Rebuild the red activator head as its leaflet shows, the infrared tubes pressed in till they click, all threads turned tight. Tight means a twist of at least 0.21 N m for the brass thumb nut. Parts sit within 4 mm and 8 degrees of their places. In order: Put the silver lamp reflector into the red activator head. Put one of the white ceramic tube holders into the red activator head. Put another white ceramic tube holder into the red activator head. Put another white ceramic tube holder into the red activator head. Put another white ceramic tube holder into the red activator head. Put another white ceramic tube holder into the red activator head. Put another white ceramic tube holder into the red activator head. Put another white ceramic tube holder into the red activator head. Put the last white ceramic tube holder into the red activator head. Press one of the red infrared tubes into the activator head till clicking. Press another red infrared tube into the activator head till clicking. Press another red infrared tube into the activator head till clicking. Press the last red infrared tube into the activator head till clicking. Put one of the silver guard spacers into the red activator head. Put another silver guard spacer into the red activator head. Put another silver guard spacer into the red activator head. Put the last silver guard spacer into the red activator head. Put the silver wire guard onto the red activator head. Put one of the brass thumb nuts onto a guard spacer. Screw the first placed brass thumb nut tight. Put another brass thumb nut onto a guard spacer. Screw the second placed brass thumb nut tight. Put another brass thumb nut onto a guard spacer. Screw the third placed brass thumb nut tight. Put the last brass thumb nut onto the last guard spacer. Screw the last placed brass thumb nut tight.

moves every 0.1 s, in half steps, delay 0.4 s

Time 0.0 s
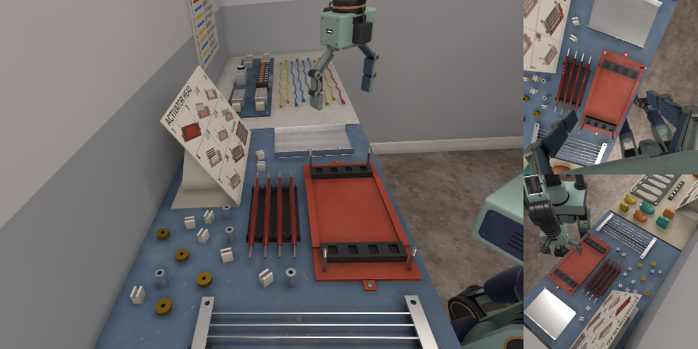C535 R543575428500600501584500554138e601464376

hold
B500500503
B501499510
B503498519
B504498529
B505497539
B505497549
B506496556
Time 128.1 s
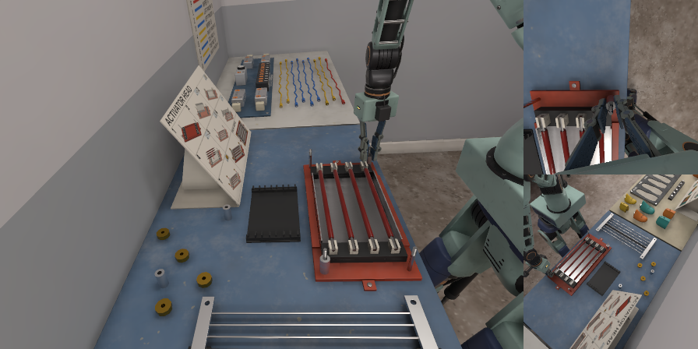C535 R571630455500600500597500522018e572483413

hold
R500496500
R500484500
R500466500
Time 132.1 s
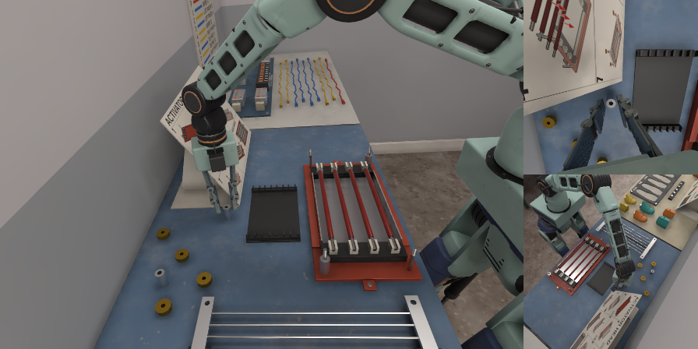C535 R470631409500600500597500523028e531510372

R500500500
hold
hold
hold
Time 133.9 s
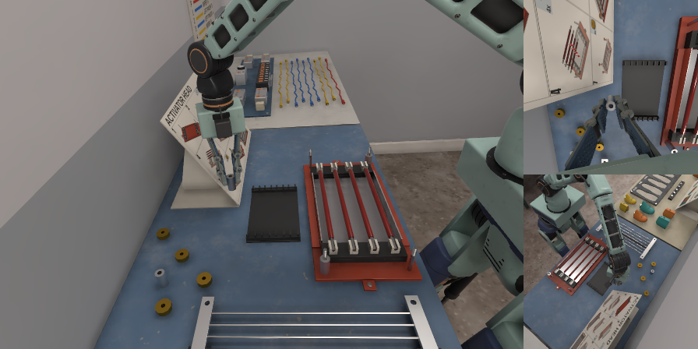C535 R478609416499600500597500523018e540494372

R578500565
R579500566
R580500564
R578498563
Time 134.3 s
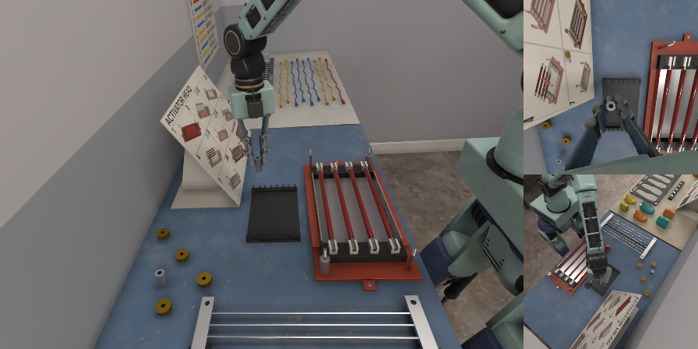C535 R493608428500600500597500523018e545489377

R579500566
R573502561
R565504554
R545508537
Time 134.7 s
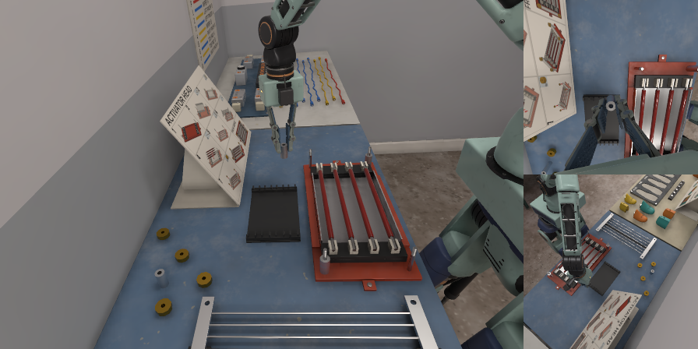C535 R513608444500600500597500523018e553484388

R528512522
R512508509
R503502503
hold
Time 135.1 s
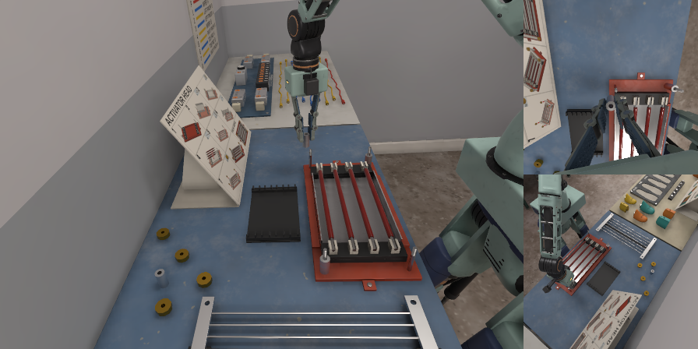C535 R527609455500600500597500523018e557483395

R500500500
R500502500
R500510500
R499518502498502499500
R499520502
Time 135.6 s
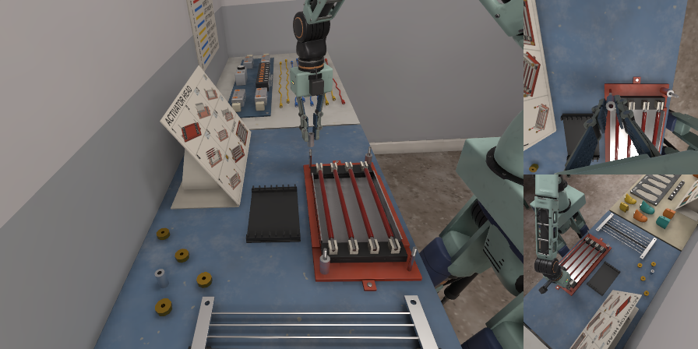C535 R529610457500600500597500523018e557483396

R499518502
R500512500
hold
hold
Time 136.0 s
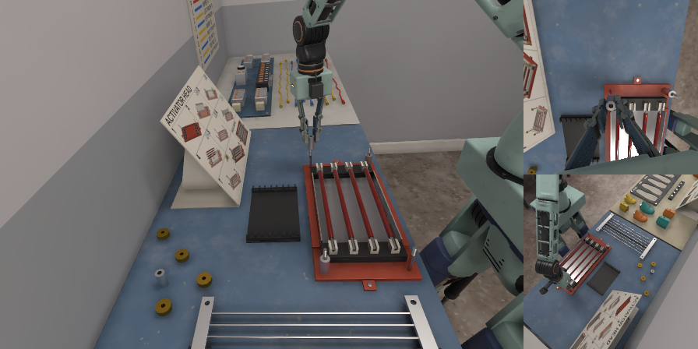C535 R529613457501600499598499522018e556485398

hold
R498514499
R500532500
R500552500
R502560501
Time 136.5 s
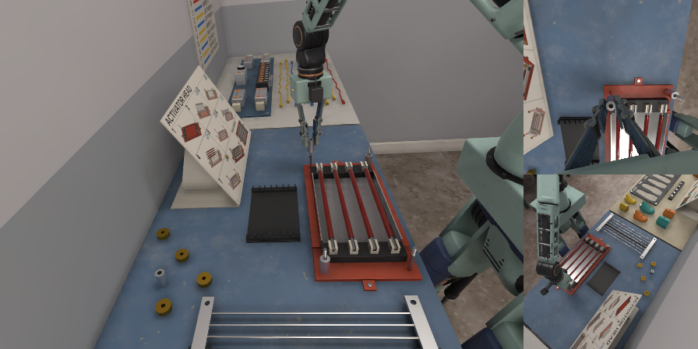C535 R529615457501600499598499522018e555486398

R500554500
R500538500
R500520500
hold
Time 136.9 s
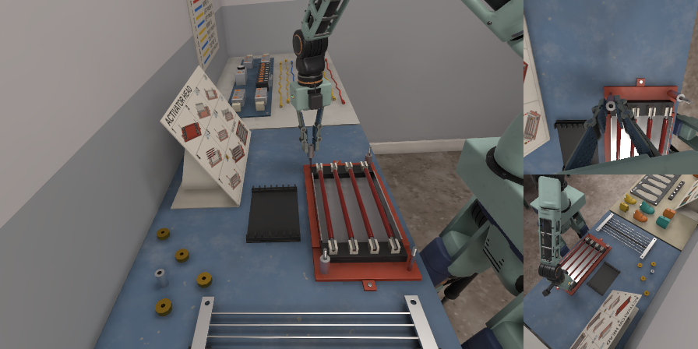C535 R528623457501600499598499522018e552491402

R500502500
hold
R500502500500500500510
hold
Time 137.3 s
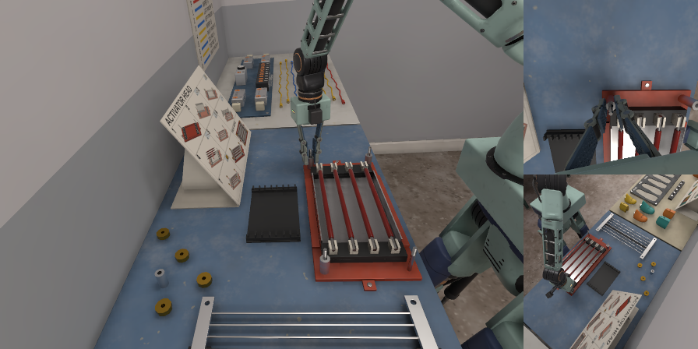C535 R528630457501600499598499522018e551494404

hold
hold
R500496500
R500482500
R498464499
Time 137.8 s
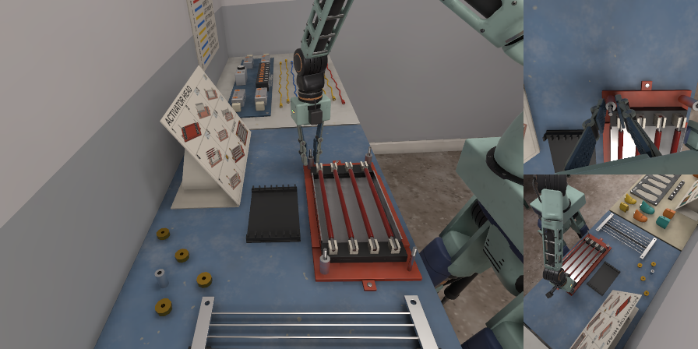C535 R528630457501600499598499522028e551494404

R495440496
R489424489497502501500e517462464
R466440461494506500500
R440468433489510500500
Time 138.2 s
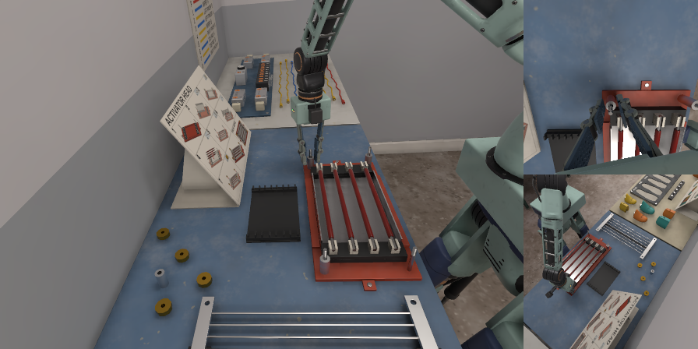C535 R528627457501600500598500522028e552492402

R428490420487512499500
R426498419487512499500
R427500418487512501500
R425500417487512501500
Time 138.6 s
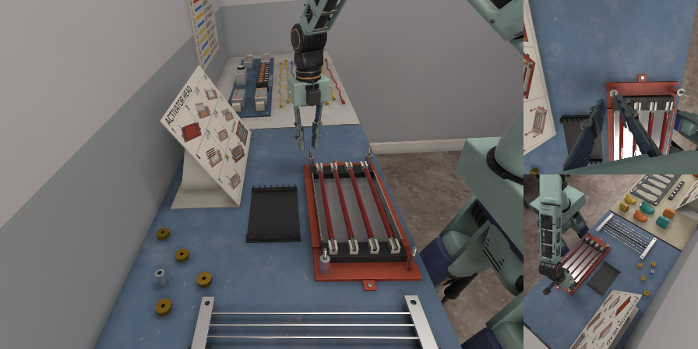C535 R523614451500600497598501519028e553486394

R426500419487514501500
R425500419487514501500
R426500419487512501500
R425498417487512501500
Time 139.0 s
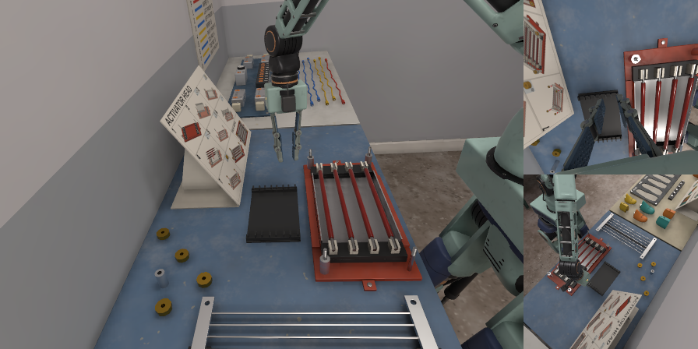C535 R507614433499599487600502510028e548489388

R428498420487512501500
R425498419486512503500
R428500420486512503500
R428500420487512501500
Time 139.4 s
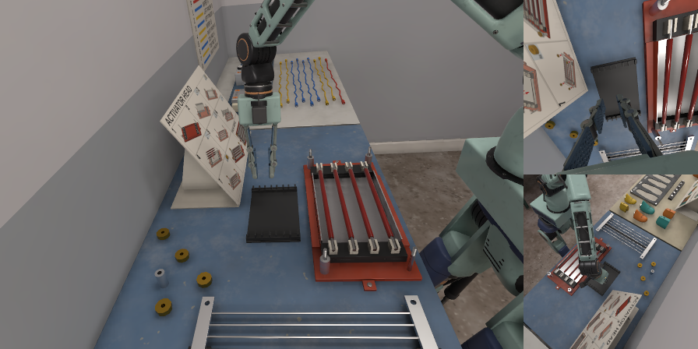C535 R491613416497598478600503500028e543493383

R426500419487512501500
R425498419487512501500
R425498419488514502500
R428500420488514504500
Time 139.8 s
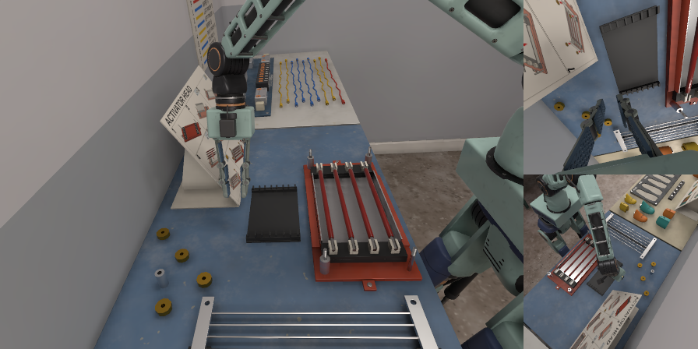C535 R474613398494595469599503490028e538498379

R429502418486512503500
R428506422487512501500
R435524431488512502500
R449540443490510503500
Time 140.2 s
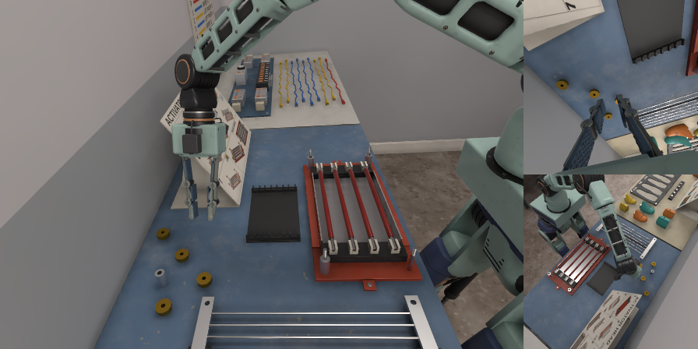C535 R458613380491592461598502480028e533506375

R468546466
R485540488
R496522500499502502500
hold
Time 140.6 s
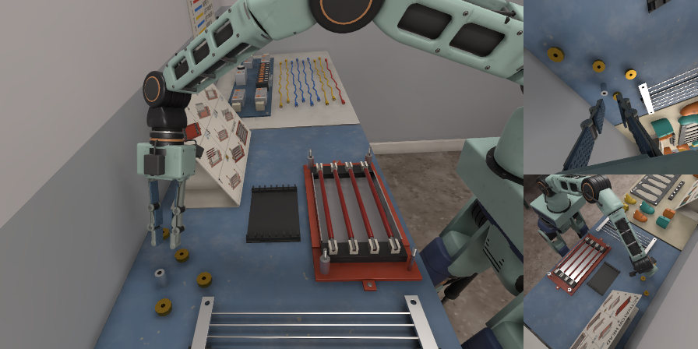C535 R445615366487588454596500473028e529515373

R501500503
hold
hold
R500500500
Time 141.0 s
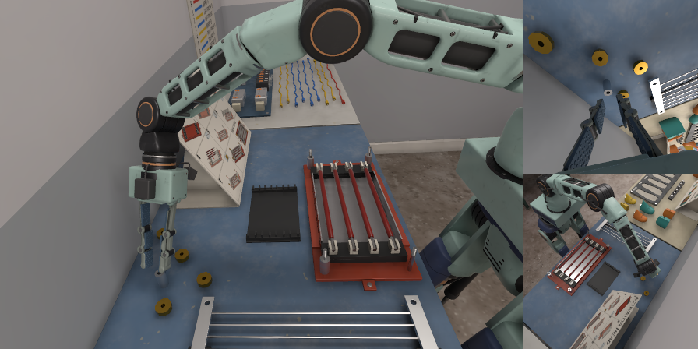C535 R440623361485587453595500470028e526523373

R498508499
R498524499
R498536499499500502500
R497538501
R500528500
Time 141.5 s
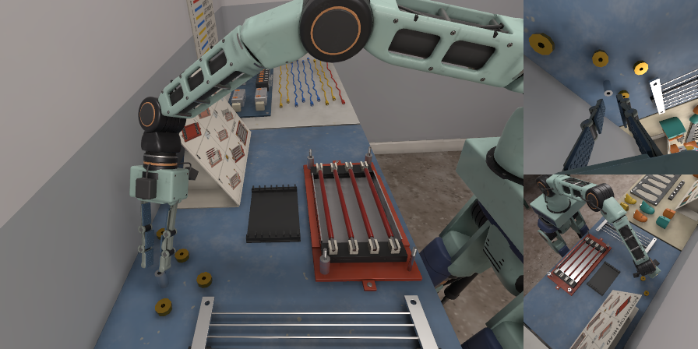C535 R440623361485587453595500470028e526522373

hold
R500502500
hold
R500500500500500500482
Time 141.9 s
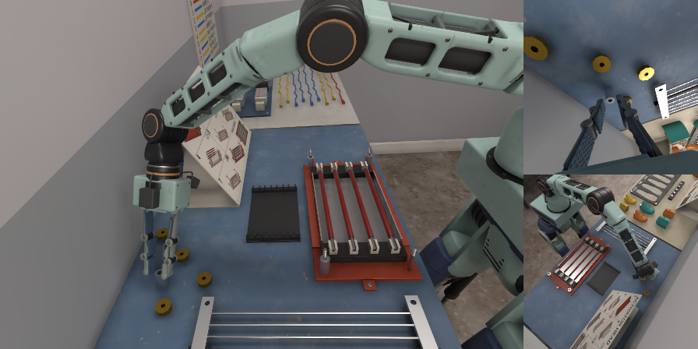C535 R440629361485586452595501470028e525527374

hold
R500500500
hold
hold
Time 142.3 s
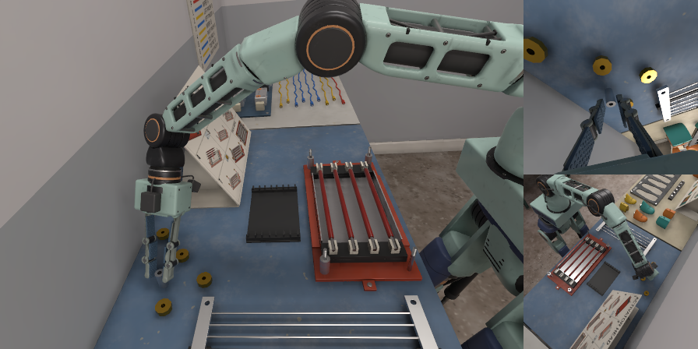C535 R440631361484586452595501470028e525528374

hold
hold
hold
R500484500e501492492
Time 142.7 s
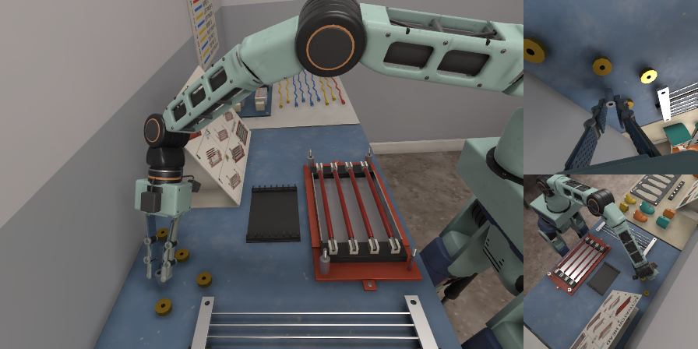C535 R440631361484586452595501470019e525528374

R502464501
R507438498500498500500
R514422501501494498500
R532414500501488498500
R556422499501482498500
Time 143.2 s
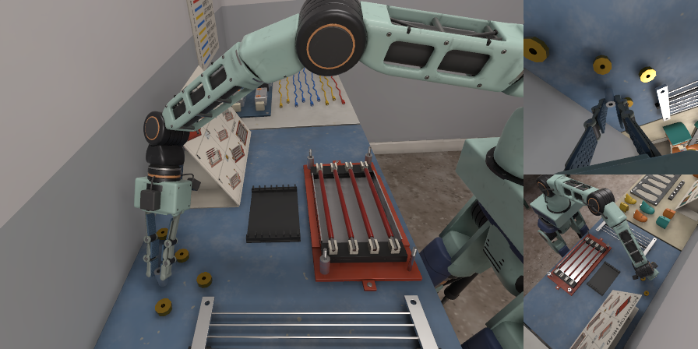C535 R440627361484586452595501470019e525525373

R580446499498476499500
R597472500498470499500
R603492500499468497500
R608500499501468496500
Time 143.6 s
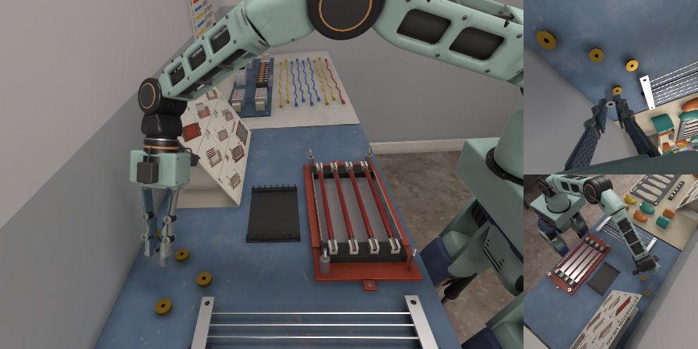C535 R447610361488587452597501477019e531510372

R608502499501468498500e528456494
R608500499499466497500e528460494
R610500500499466497500
R607502501501466498500
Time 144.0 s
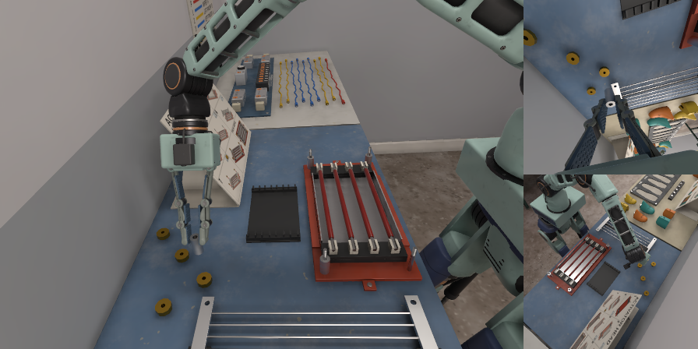C535 R466607361497587450600501497019e537499372

R608502499501466498500
R608500499499466497500
R608500499499466497500
R607500501501468498500
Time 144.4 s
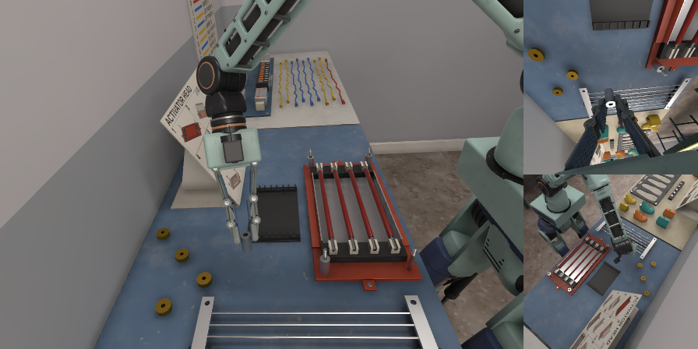C535 R493607361511587451597501524019e546487371

R607502501501468498500
R607500501501466498500
R607500501501466498500
R610500500501466498500
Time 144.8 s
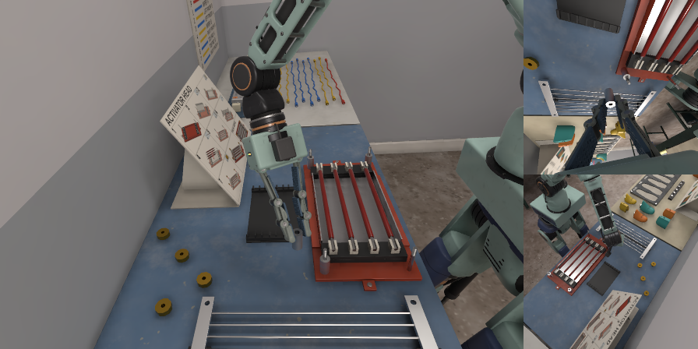C535 R516607361522587455589501546019e554480371

R607500501501468498500
R605500501501468498500
R599502500501468498500
R588504500501472498500
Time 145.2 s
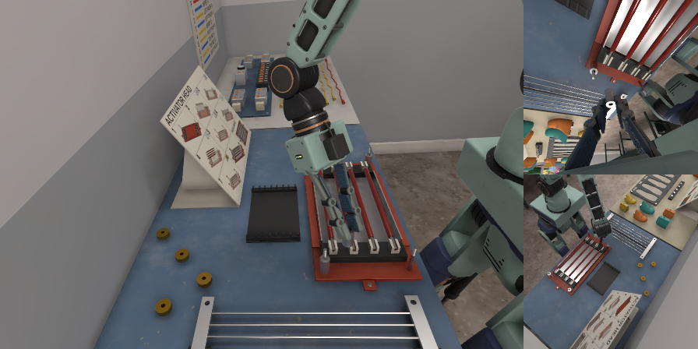C535 R540607361532587462575501567019e563473370

R564508502499480497500
R538512502499488497500
R516508502
hold
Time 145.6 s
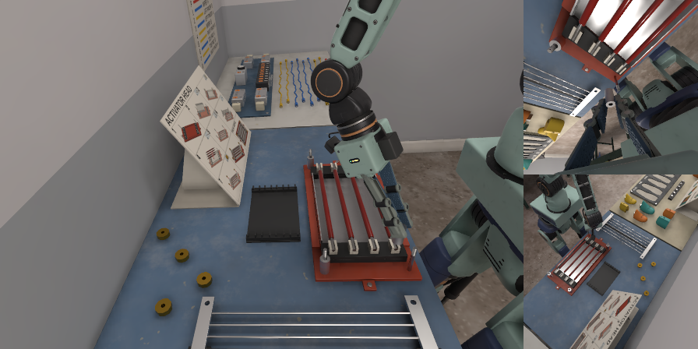C535 R561607361540587471558501582019e571468368

R500500500
hold
R498502499
R496510499502500501500
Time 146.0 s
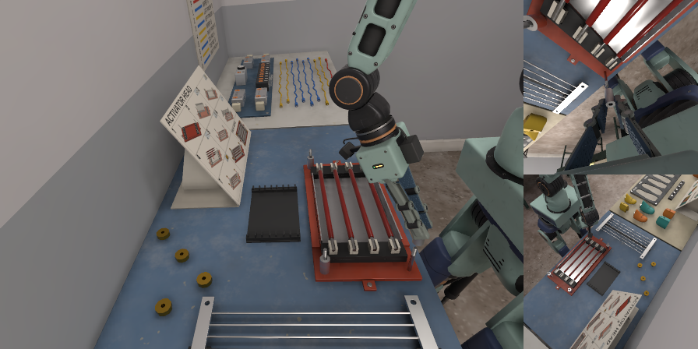C535 R566609361543586473553501585019e570468368

R497520497
R497524497502498501500
R498522499
R500512500
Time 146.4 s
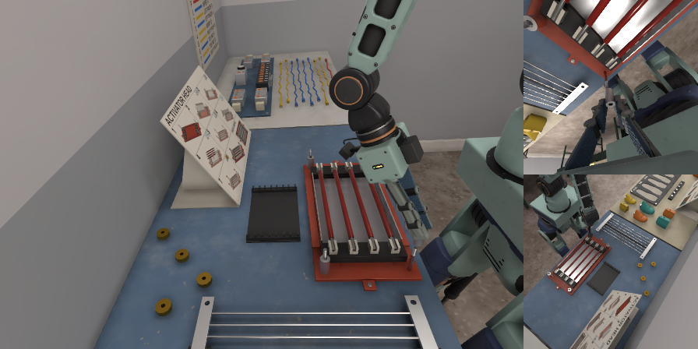C535 R566609361542586473553500585019e570468368

hold
hold
hold
R500516500
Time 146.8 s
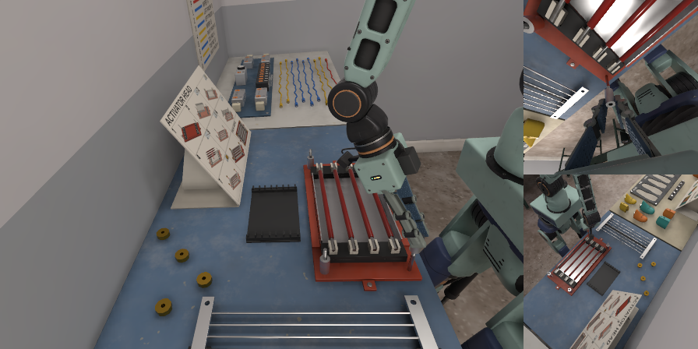C535 R565614360543587474553500585019e566471368

R500534500
R499550502
R499558502
R500552500
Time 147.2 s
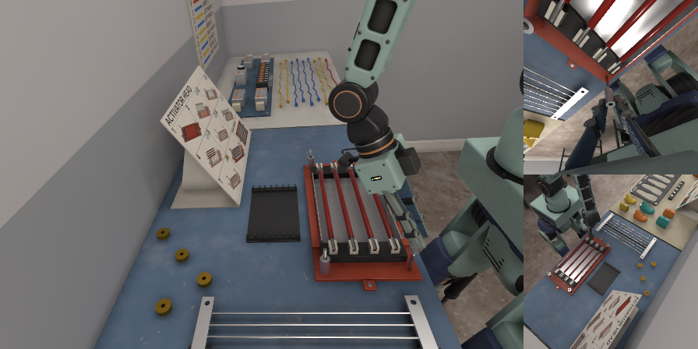C535 R565614360542587474553500585019e565471368

R500538500e467530502
R500520500
hold
hold
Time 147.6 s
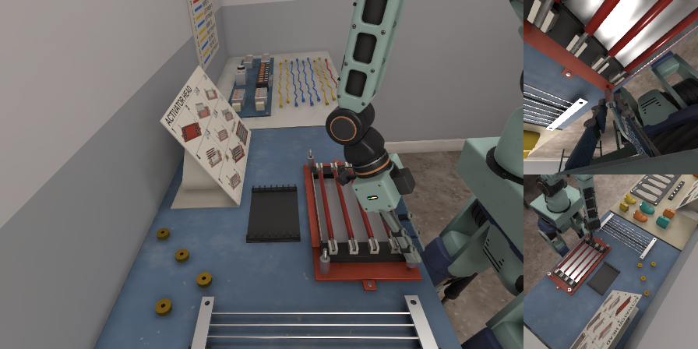C535 R566627360543586474553499585019e553481370

R500504500502500501510
R500504500502500501509
hold
hold
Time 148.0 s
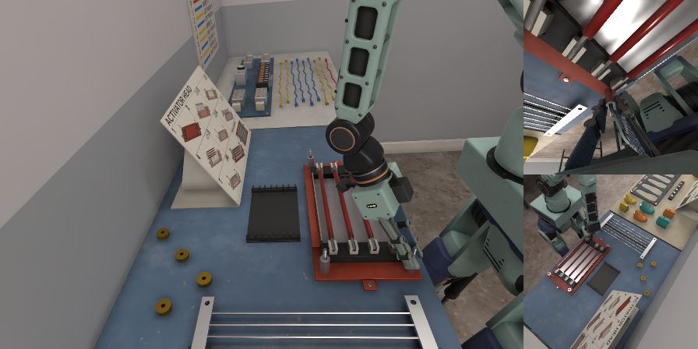C535 R566629360543587474553500585019e551482370

R500492500
R500478500
R498454499
R498432499
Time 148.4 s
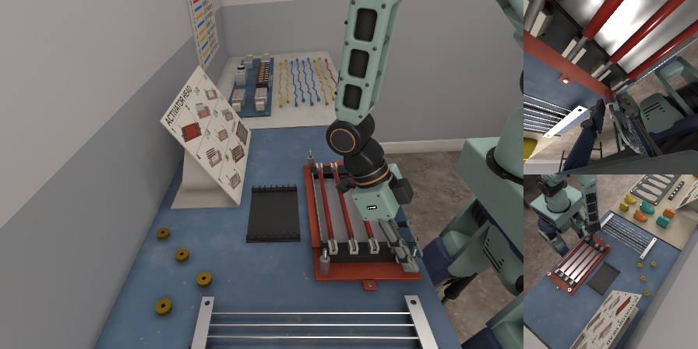C535 R566630360542587474553499585028e550483370

R482432486500496504505
R454454465504486512500
R430476444505480519508
R420492436506478522500
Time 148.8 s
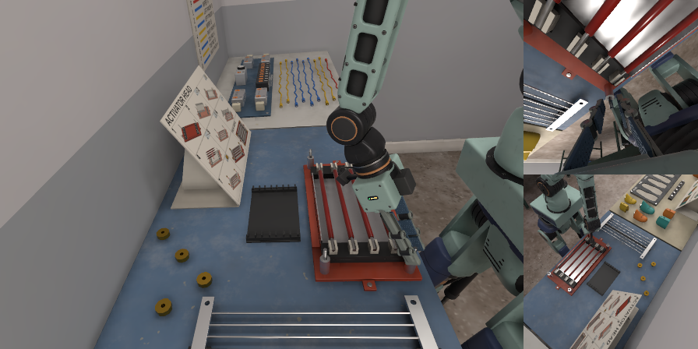C535 R565620360542587474553499585028e559475368

R419500438506478522504
R417502439506476522500
R419502438506476522504
R419500438506478524500
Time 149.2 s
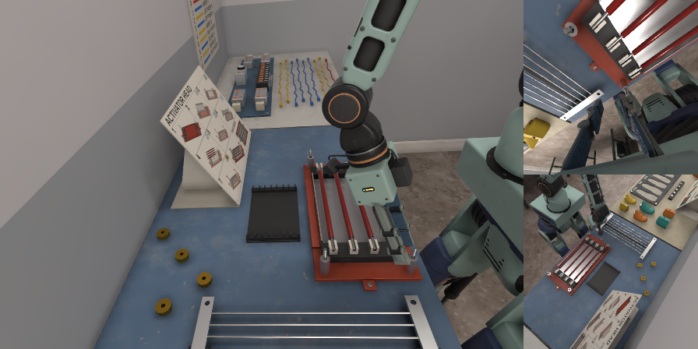C535 R554614352535592481543502590036e567470362

R419500438506478524504
R418502440506478524500
R420506441504478523503
R429514446505480521500
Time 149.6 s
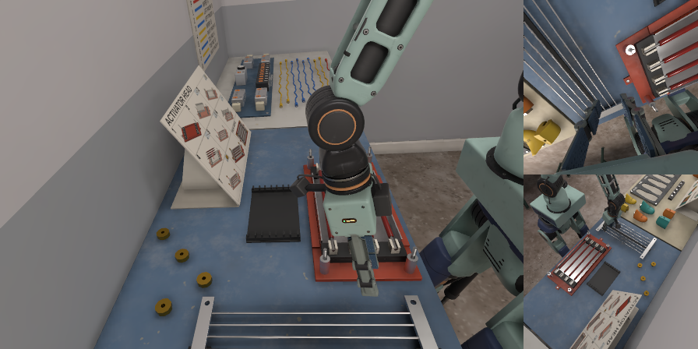C535 R534614337520598493524502597044e567472351

R445520459504486517500
R468526477502492512500
R487522490
R496512499
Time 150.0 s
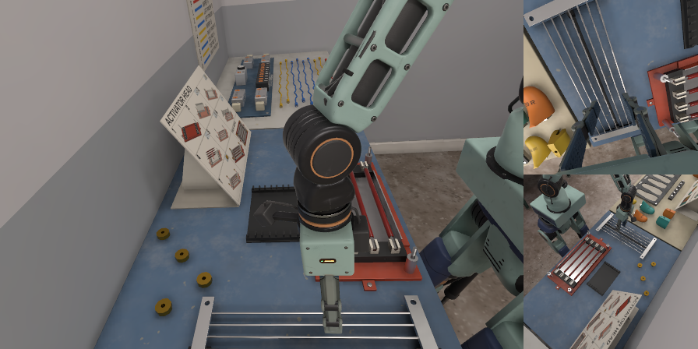C535 R517615324504600499508500600052e565476341

hold
hold
hold
R502514501
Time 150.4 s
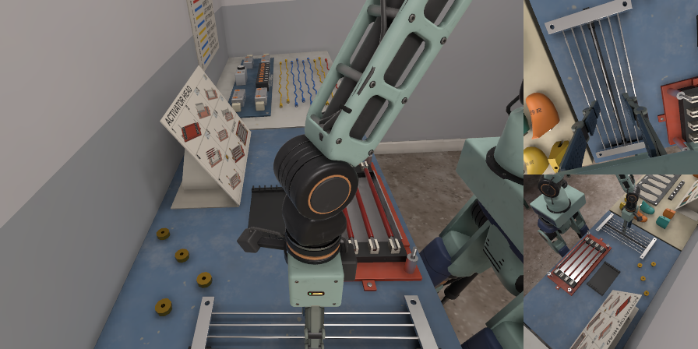C535 R512619320500600500504500600052e562479338

R502530501
R500548500
R500556500
R500550500500498500500
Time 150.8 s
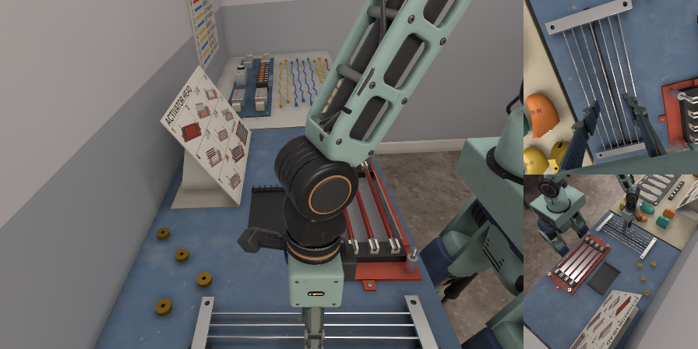C535 R512620321499600500504500600052e561479338

R500536500
R500518500
R500506500
hold
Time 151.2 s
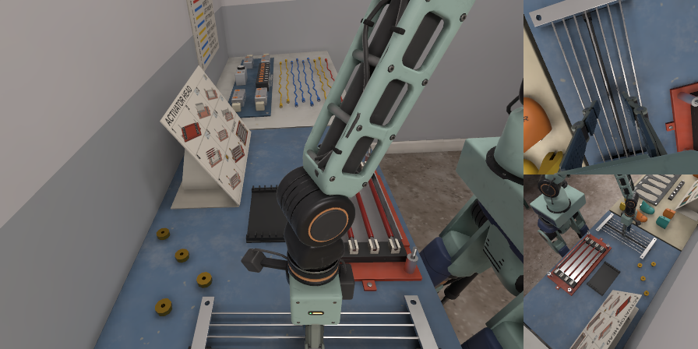C535 R513630321500600500504500600052e556484336

R500500500500500500486
hold
hold
hold
hold
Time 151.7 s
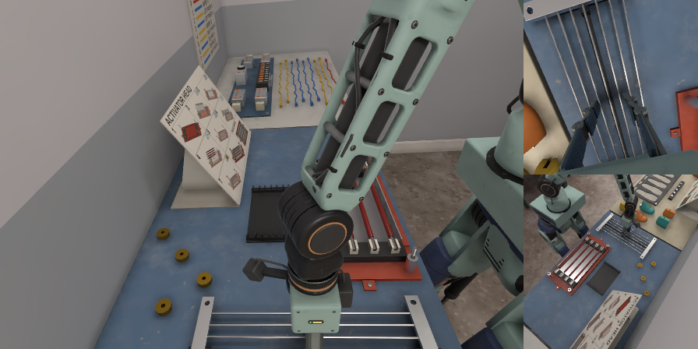C535 R512634321500600500503500600052e554487335

hold
hold
hold
R500484500
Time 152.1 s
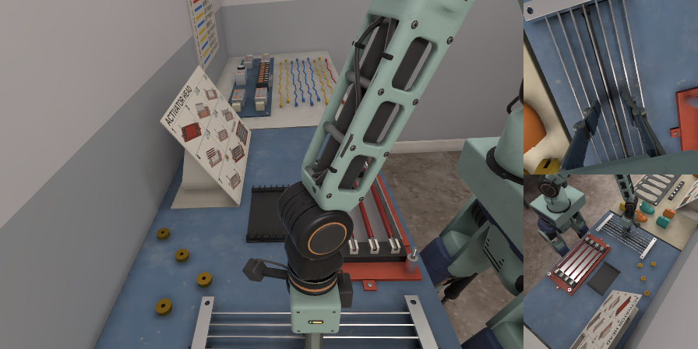C535 R512634321500600500503500600047e554487335

R502464501
R502436505500504500500
R505416515500508500500
R514420536500518500500
R522438554500528500500
